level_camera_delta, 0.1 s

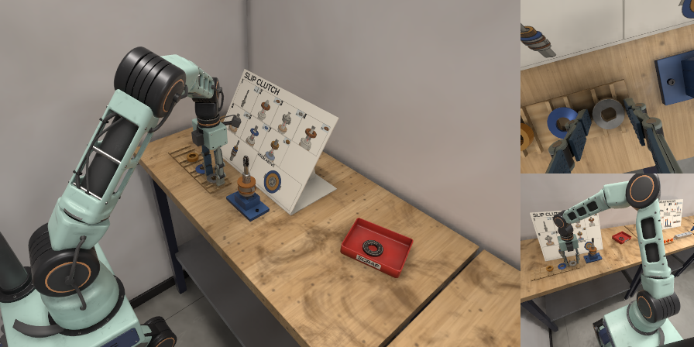R -146 685 882, 0 100 0, 62 0 -79, 55. Base. Camera 722, 0 61 79, 100 0 0

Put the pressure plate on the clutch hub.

R499500498500500500496 B500500500
